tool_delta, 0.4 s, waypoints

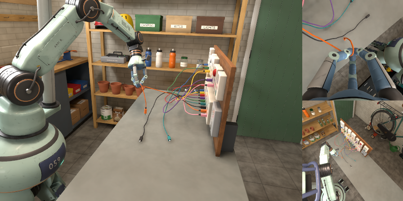R -54 304 1000, 13 84 -52, -97 -1 -26, 0, tips 0 -7 147, 5 3 148, -6 3 147. Base. Camera 477, 1 36 93, 100 -3 0

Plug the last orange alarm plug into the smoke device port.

R497503506496501508500t500510495i487493492m513493491
